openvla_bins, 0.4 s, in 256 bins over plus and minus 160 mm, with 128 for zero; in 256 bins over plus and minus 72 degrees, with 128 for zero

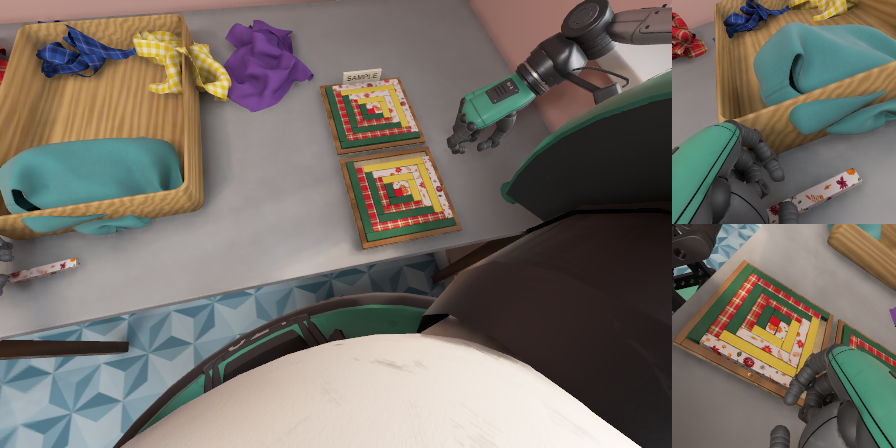R 258 -140 545, 6 48 87, -99 16 -2, 9, tips 17 30 107, 17 65 108, 6 43 74, -10 40 66, -21 39 59. L -504 71 440, 30 30 91, 26 89 -38, 9, tips 18 -29 106, 18 -64 108, 7 -43 74, -10 -41 66, -21 -39 60. Base. Head -27 61. Camera 493, 6 -39 -92

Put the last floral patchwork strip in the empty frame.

128 128 128 128 128 128 25 128 128 128 128 128 128 128 128 128 128 128 128 128 128 128 128 130 135 128 129 129 25 128 128 128 128 128 128 128 128 128 128 128 128 128 128 128 128 128 128 128 128
